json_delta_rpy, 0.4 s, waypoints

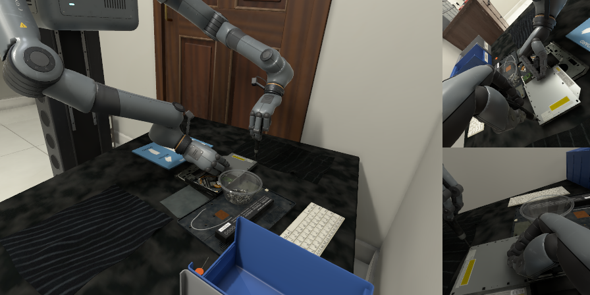R 473 162 533, 25 74 -63, 95 -32 1, 0, tips 17 38 122, 24 50 125, 6 44 71, -13 40 63. L 522 275 621, 6 -2 -100, -10 99 -3, 8, tips 17 -34 123, 24 -57 124, 6 -59 124, -14 -43 56. Base. Camera 883 -468 960, -50 74 -44, 81 59 7

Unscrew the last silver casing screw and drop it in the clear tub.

{"right": {"position": {"x": 0.0, "y": -0.4, "z": -2.4}, "rotation": {"roll": -0.2, "pitch": 0.0, "yaw": 0.0}, "thumb": {"thumb_x": -1.6, "thumb_y": 1.0, "thumb_z": -0.2}, "index": {"index_x": -0.1, "index_y": 2.4, "index_z": -0.2}, "middle": {"middle_x": 0.0, "middle_y": 0.0, "middle_z": 0.7}, "ring": {"ring_x": 0.0, "ring_y": 0.0, "ring_z": 0.3}}, "left": {"position": {"x": 2.4, "y": -2.1, "z": -0.1}, "rotation": {"roll": -0.1, "pitch": -0.6, "yaw": 35.3}, "grip": 0.00, "thumb": {"thumb_x": 5.4, "thumb_y": -35.0, "thumb_z": -17.0}, "index": {"index_x": -1.0, "index_y": 18.5, "index_z": -8.3}, "middle": {"middle_x": 0.0, "middle_y": 20.0, "middle_z": -11.8}, "ring": {"ring_x": 0.1, "ring_y": 0.1, "ring_z": 0.2}}, "base": {"forward": 0.0, "left": 0.2, "turn_left": 0.0}}
